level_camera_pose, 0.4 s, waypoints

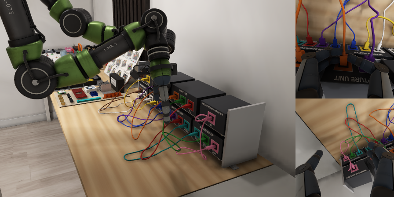R 45 309 740, 9 98 15, -10 -14 98, 112, tips 0 -65 145, 12 64 146, -12 65 147. L 53 389 1087, 7 100 0, -41 2 91, 7, tips 0 11 127, 12 -11 129, -12 -14 130. Base. Camera 1305, 0 36 93, 100 0 0
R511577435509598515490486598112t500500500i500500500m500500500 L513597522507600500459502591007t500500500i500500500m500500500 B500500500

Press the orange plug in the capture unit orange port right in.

R511577435509598515490486598113m500501500 L517596524507600501458502591000t500482486i500514492m500518490
